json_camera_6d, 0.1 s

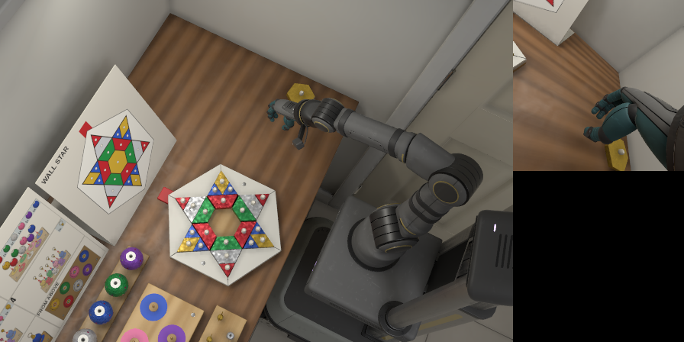R 60 -127 1546, -12 34 93, -70 -69 17, 25, tips 13 21 104, 20 58 105, 6 58 105. Base. Camera 1461, 11 -36 -93
{"arm": {"position": [0.060, -0.127, 1.546], "rotation": [-0.700, 0.637, -0.322, -0.705, -0.690, 0.167], "gripper": 0.025, "thumb": [0.013, 0.021, 0.104], "index": [0.020, 0.058, 0.105], "middle": [0.006, 0.058, 0.105]}, "base": [0.000, 0.000, 0.000]}

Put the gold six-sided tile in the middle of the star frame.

{"arm": {"position": [0.098, -0.180, 1.581], "rotation": [-0.706, 0.630, -0.325, -0.699, -0.693, 0.175], "gripper": 0.024, "thumb": [0.013, 0.021, 0.105], "index": [0.020, 0.058, 0.105], "middle": [0.005, 0.059, 0.105]}, "base": [0.000, 0.000, 0.000]}
